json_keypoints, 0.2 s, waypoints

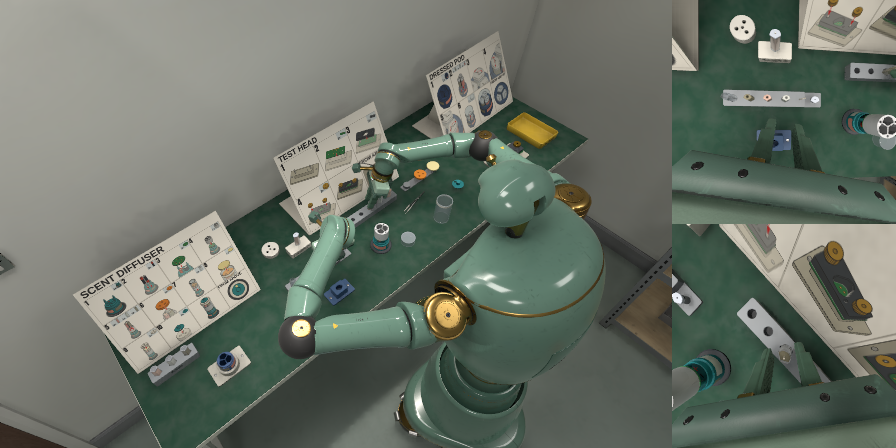R 594 -10 913, 14 25 -96, 86 -51 -1, 30. L 465 263 1004, 34 -7 -94, -21 -98 0, 24. Base. Camera -145 656 2090, 50 -35 -79, -63 -78 -6
{"right": {"points": [577.9, -40.6, 1027.6, 572.9, 2.3, 912.9, 615.8, -23.1, 912.3]}, "left": {"points": [424.1, 272.4, 1116.0, 460.8, 242.0, 1003.7, 469.8, 284.9, 1003.6]}, "base": [0.0, 0.0, 0.000]}

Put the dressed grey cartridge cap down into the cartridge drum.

{"right": {"points": [578.0, -39.7, 1022.2, 573.2, 3.3, 907.5, 616.1, -22.2, 907.1]}, "left": {"points": [424.0, 272.2, 1116.1, 460.7, 241.9, 1003.8, 469.8, 284.7, 1003.7]}, "base": [-0.1, -0.1, 0.000]}
